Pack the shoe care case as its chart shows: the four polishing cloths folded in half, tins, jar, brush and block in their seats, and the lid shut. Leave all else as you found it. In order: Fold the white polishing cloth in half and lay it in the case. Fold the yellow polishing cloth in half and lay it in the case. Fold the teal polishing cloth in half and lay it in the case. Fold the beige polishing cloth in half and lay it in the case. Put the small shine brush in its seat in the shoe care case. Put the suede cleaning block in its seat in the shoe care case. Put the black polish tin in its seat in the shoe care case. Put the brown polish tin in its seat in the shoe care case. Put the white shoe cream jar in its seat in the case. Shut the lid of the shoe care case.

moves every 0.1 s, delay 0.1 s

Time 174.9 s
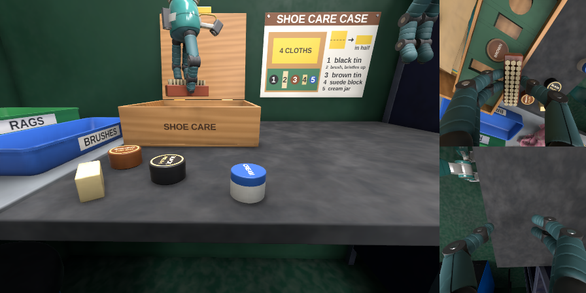C517 R573486313500600500502500600063t500459645i512540647m488540647e626438262 L484497352500600501544500410023t500519645i512479646m488479646e423453308 E500517

L495500506500483500500e500500500
L495501506500483500500e500501500
L495500506500483500500
L495499506500483500500
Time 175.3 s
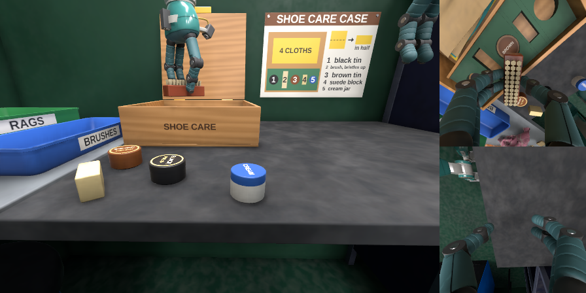C517 R573486313500600500502500600063t500459645i512540647m488540647e626438262 L482498354500600500566500425023t500519645i512479646m488479646e423452308 E500517

L495500506500483500500
L495500506500483500500
L495500506500483500500
L495500506500483500500
